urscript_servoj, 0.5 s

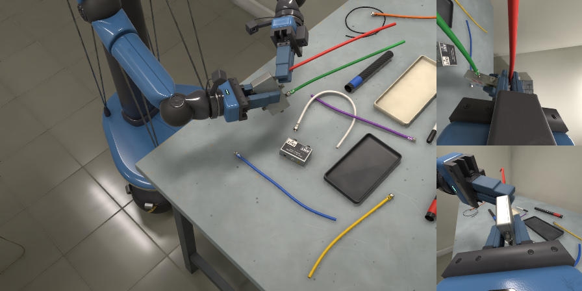R joints 15 2 78 91 -68 73, 561 -129 175, 60 80 -5, 80 -59 12, 24. L joints -19 8 87 65 -45 -1, 574 -109 224, 48 -84 -23, -23 -38 90, 10. Torso joints 775. Base. Camera 876 -720 932, -35 44 -83, 79 61 -1
servoj([0.2566, 0.0431, 1.3545, 1.5846, -1.1813, 1.2814]) # right
rq_move(190) # right
servoj([-0.3383, 0.1462, 1.5117, 1.1364, -0.7781, -0.0153]) # left
rq_move(227) # left
set_torso([0.775])
set_base([0.000, 0.000, 0.0000])

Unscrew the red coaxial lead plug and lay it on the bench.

servoj([0.2535, 0.0445, 1.3569, 1.5707, -1.1750, 1.2929]) # right
rq_move(253) # right
servoj([-0.4716, 0.2785, 1.6601, 0.3153, -1.2137, 1.0227]) # left
rq_move(254) # left
set_base([0.000, 0.000, 0.0002])
